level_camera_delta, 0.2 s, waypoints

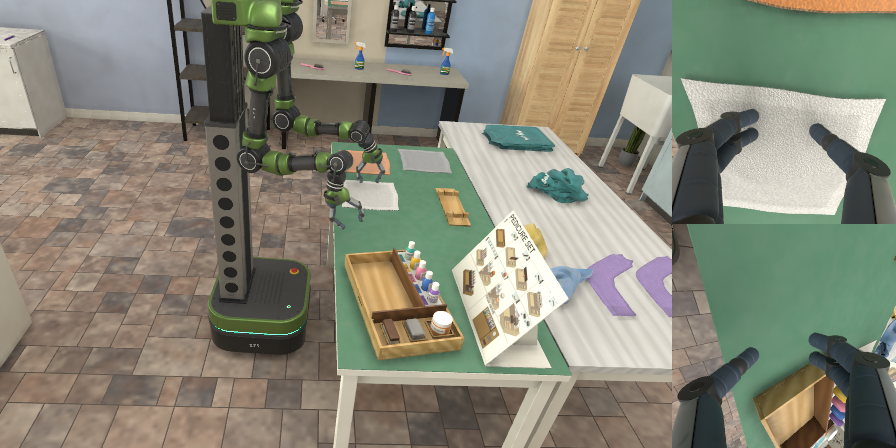R 120 959 1462, 52 85 -7, 85 -51 13, 55, tips 0 -37 146, 12 35 147, -12 35 147. L 217 1009 1890, -2 100 0, 100 2 -1, 56, tips 0 37 146, 12 -35 146, -12 -36 147. Base. Camera 1866, 4 56 83, 100 -7 0

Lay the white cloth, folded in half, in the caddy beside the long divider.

R501500502499496501501t500499500i500500500m500500500 L500503501500500500501t500500500i500500500m500500500 B500500500
